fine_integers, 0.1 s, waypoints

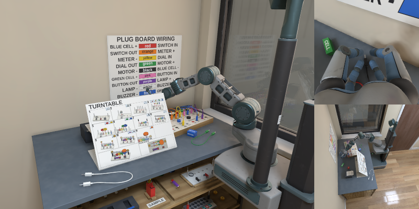R 825 202 56, 68 37 -63, -6 -84 -55, 31, tips 0 -25 158, 25 0 157, 0 25 158, -25 0 157. Base. Camera -468 866 610, 81 -49 -33, -51 -86 2
82468,20244,5621,-24295,3491,-9301,3084,0,-2484,15751,2499,0,15746,0,2500,15768,-2451,0,15734,0,0,0

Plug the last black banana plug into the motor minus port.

82227,20316,2759,-24249,2357,-8895,3111,0,-2514,15767,2518,0,15763,0,2510,15772,-2496,0,15711,4,1,-1
